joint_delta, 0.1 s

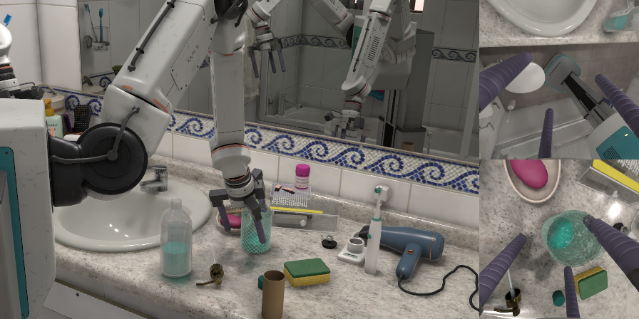R joints 152 31 -35 120 52 12 -142, 440 -620 939, 25 -34 -91, 54 -73 42, 105. L joints 135 -1 41 80 13 -79 25, 566 -95 1138, -22 -21 -95, -54 -79 30, 116. Torso joints 803. Camera -753 -169 1551, 89 -31 -33, -32 -95 4

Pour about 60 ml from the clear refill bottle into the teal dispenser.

R520454482527523471510500 L501501500501500501500500
